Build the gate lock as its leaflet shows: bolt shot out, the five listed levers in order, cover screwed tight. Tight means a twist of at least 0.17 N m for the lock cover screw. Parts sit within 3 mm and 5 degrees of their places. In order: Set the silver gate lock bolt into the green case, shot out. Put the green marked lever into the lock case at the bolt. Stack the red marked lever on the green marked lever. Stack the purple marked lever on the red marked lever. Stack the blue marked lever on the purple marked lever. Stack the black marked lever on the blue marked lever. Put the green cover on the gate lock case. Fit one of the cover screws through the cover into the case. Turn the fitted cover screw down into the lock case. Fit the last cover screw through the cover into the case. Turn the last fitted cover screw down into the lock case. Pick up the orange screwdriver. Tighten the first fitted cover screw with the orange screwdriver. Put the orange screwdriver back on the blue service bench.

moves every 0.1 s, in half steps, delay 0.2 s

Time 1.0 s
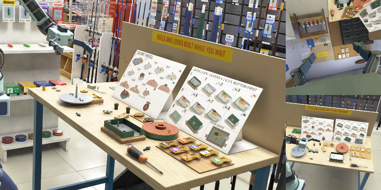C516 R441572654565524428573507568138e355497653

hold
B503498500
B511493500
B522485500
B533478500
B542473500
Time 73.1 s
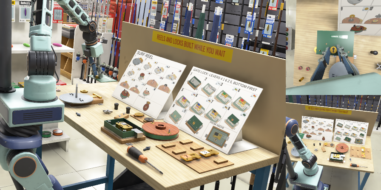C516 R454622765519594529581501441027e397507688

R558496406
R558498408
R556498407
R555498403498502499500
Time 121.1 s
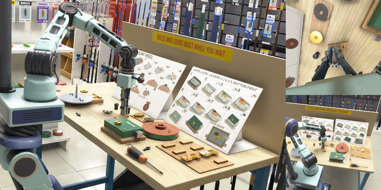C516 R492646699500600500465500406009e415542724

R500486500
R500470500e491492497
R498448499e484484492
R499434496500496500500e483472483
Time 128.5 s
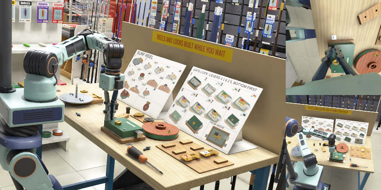C516 R479637650500600500575500566009e440571729

R493500502501544503500e519560500
R493500502499532502500e520574498
hold
hold
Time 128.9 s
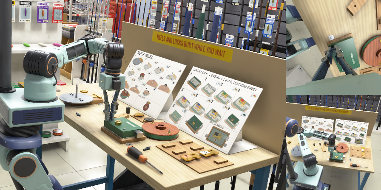C516 R479637650500600500589500545009e443581729

R498500499500500500500
hold
hold
hold
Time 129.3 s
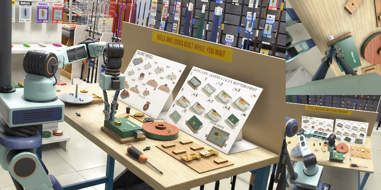C516 R479637650501600500590500544009e443582729

hold
R500500500
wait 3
R498500499500500500510
R496498501501500503507
R494498500501502503500e505504498
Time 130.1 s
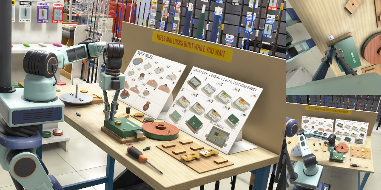C516 R479637650501600500590500544009e443582729

hold
R500500500500482500500
R504498501500438500500e496480499
R504498501502402501500
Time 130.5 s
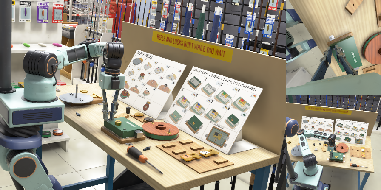C516 R478637650499600500584500554016e443582729

R504500499500388500500e492464499
R502500501500386500500
R499498502500388500500e488464498
R498498499500386500500
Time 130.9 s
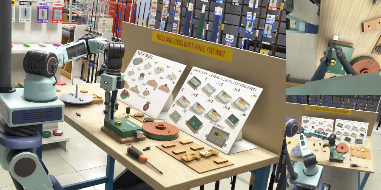C516 R479637650499600501528500596016e441574729

R501500498500386500500e488462498
R500500500500386500500
R500500500500386500500e490462492
R500500500502386501500
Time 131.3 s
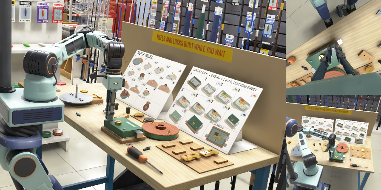C516 R479637650500600500446499584016e439565728

R500500500500388500500e486456491
R500498500500388500500
R497498501500386500500e485456488
R500500500500386500500
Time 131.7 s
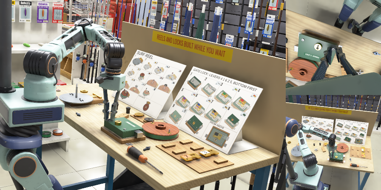C516 R479637650500600501401499514016e436555725

R500500500500384500500e485452482
R500500500500386500500
R500500500500388500500e485450478
R500500500500386500500
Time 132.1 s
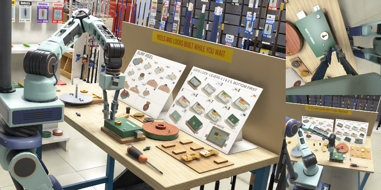C516 R479637650500600501432500426016e433544721

R500500500499388502500e485448471
R500498500500388500500e486448468
R500498500500386500500
R498500499500384500500e484444456
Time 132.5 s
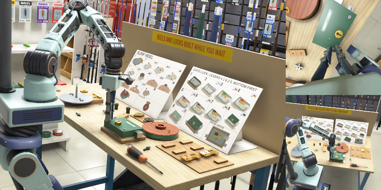C516 R479637650499600501499501400016e430533714

R500500500500386500500
R500500500500388500500e484446448
R500500500500386500500
R500500500500388500500e485450440
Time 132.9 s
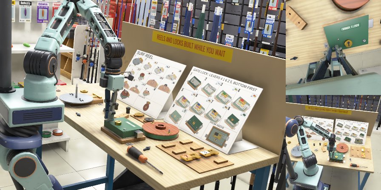C516 R478637650499600501576501435016e427520703

R500498500500388500500
R500500500500388500500e488454432
R500502500500388500500
R500502500500404500500e493460417
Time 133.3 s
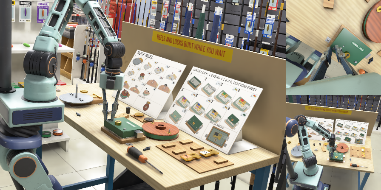C516 R478637650499600501599501514016e425509688

R502500501501446498500
hold
hold
hold
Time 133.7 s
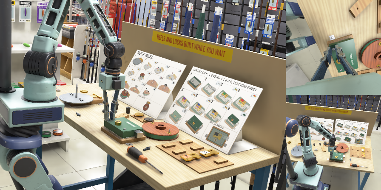C516 R478637650500600501583500556016e424504677

R498500499500502500484
hold
R500500500
hold
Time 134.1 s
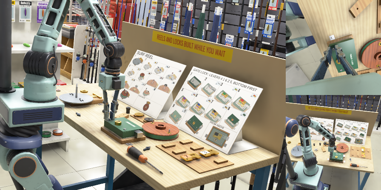C516 R478637650500600501583500555010e423504677

hold
hold
R501500498499518502500
R501502498499560502500
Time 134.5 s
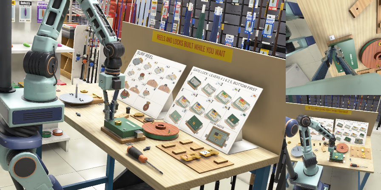C516 R478637650500600501584500554009e423504677

R499504497500598500500e509530565
R499504497498612499500
R499504497497616501500e512548581
R499502497497616501500
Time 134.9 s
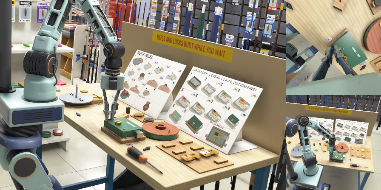C516 R479637650500600501600500497009e425509688

R497502497497616501500e515558577
R497502497499614502500
R497502497499618502500e518564568
R496502499499618502500
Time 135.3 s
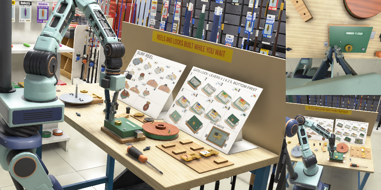C516 R479637650500600501564501423009e427519703

R494502498499614502500e517564555
R494502498499614502500
R496502501499616502500
R496502501499614502500e516560538
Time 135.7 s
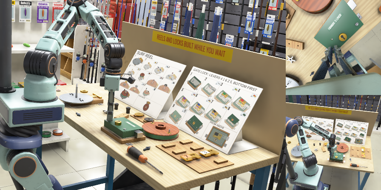C516 R479637650500600501473501404009e431533714

R496502501499616502500
R495502502499614502500e515558529
R495502502499616502500
R497502503500616500500e514556522
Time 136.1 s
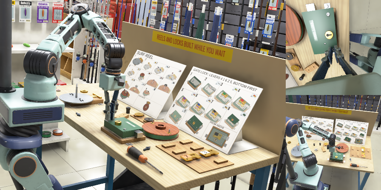C516 R479637649500600500415500448009e434544721

R497502503500614500500
R499502504500616500500e516556516
R499502504500616500500
R499502504500614500500e513548511
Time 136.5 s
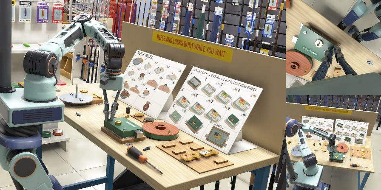C516 R479637649500600500405500531009e437556725

R499502502500616500500
R501502503500614500500e511546510
R501502503498616499500
R502502501498616499500e511546506
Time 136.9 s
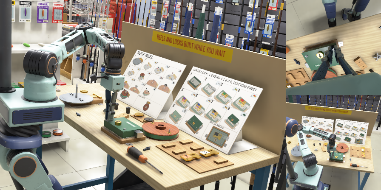C516 R479637649499600501461499592009e439565727

R502502501498618499500
R502502501498614499500e509544503
R503502499498614499500
R503502499498614499500e509544503
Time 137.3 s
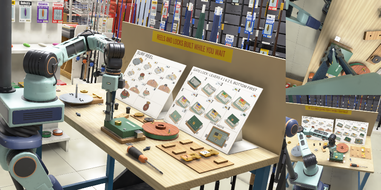C516 R479637650499600501544500590009e442574728

R503502499498594499500e513554500
R501502498498552499500
hold
hold
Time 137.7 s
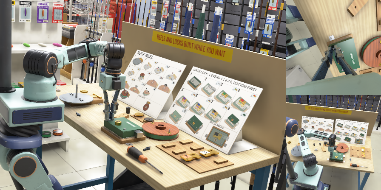C516 R479637650500600501590500544009e444582728

R500500500500500500500
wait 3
R500500500500500500510
R501500498500500500508
hold
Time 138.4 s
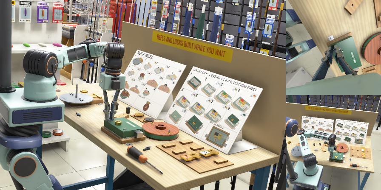C516 R479637650500600501590500544009e444582728

R501500498499500502500
hold
R500500500500470500500e497498503
R500500500500424500500
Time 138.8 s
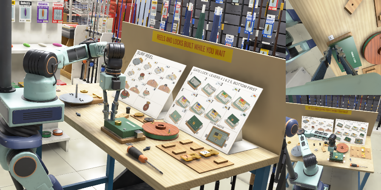C516 R479637650499600501590501544017e444582728

R500500500500394500500e491474501
R500500500500386500500
R500498500500388500500e490466499
R498498499502388501500
